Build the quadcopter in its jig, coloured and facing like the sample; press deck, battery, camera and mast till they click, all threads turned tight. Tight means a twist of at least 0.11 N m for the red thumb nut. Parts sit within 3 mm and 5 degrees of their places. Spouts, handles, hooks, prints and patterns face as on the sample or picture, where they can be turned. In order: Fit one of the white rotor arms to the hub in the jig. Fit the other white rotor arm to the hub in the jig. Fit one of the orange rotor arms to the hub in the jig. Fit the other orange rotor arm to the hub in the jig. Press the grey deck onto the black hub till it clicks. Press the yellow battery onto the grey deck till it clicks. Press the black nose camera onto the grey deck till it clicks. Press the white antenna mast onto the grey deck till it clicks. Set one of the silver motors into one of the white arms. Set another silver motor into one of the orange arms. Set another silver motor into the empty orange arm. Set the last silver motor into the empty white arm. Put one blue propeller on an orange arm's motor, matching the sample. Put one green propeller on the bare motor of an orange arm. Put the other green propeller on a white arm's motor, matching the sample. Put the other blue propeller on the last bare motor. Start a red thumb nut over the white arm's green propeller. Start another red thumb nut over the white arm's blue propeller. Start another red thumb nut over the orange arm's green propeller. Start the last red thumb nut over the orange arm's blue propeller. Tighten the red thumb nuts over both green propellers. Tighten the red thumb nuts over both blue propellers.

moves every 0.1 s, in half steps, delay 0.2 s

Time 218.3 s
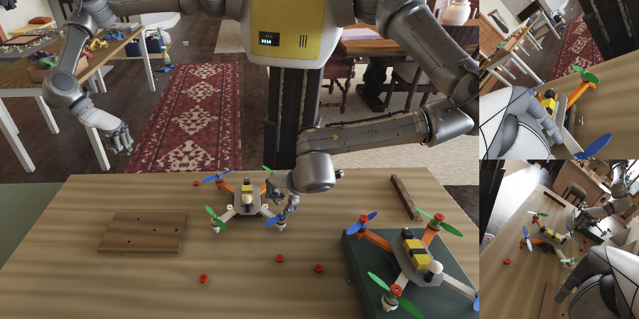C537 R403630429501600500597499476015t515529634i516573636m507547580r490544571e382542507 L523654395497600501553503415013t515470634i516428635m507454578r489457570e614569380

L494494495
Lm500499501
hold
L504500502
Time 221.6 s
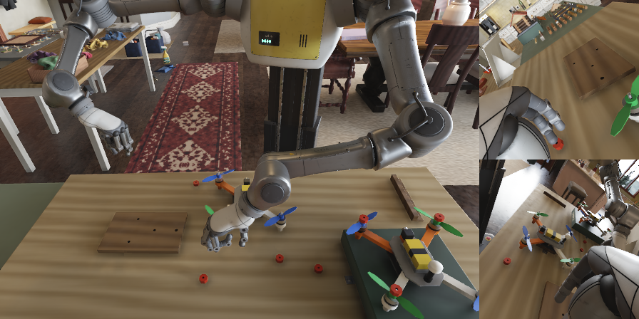C537 R403630429500600500597499476015t515529634i516573636m507547580r490544571e382541507 L481662363500600501596499529050t513485634i526415635m506423635r489457571e586597392

L466550475496464501500t500497500i500504500
L490540490494484502500t500501500i500501500
L500516497497494502500t500498500i500503500m500502500
Lt500500501i500501500m500499500
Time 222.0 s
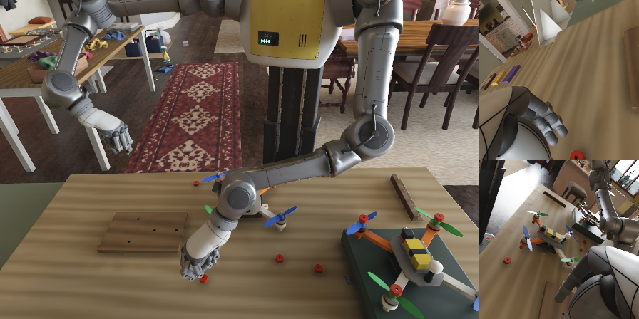C537 R403630429501600500597499476015t515529634i516573636m507547580r490544571e382541507 L469671355501600501578498562037t514476634i526423635m506424635r489457571e571605402

Lt500499500i500501500m501500500
Lt500499500m500499500
hold
hold
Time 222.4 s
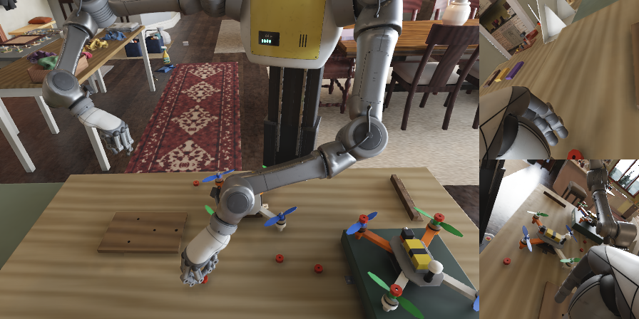C537 R403630429501600500597499477015t515529634i516573636m507547580r490544571e382541507 L470672354500600500578500563035t514476634i526424635m507424635r489457571e570605402

L504496502
hold
hold
L501498502
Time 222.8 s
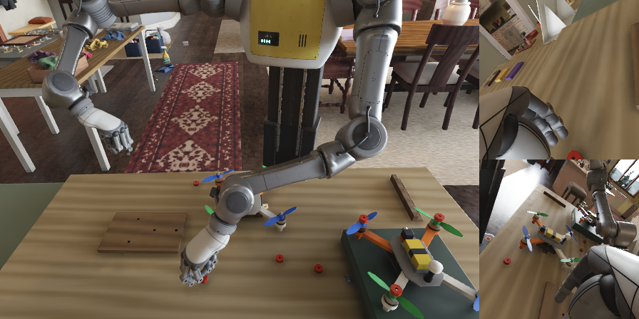C537 R403630429501600500597499476015t515529634i516573636m507547580r490544571e382541507 L469672354500600500578500563035t514475634i526424635m506424635r489457571e571605402

hold
L501500502500498500500
L501514502500494500500
L501530504498492501500
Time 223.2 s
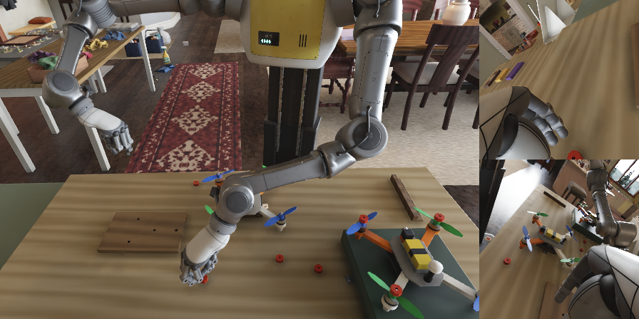C537 R403630429501600500597499476015t515529634i516573636m507547580r490544571e382541507 L469672354500600500578500563035t514475634i526424635m506424635r489457571e570605402

L502534503498494501500
L502530503500496500500
L501516502
hold
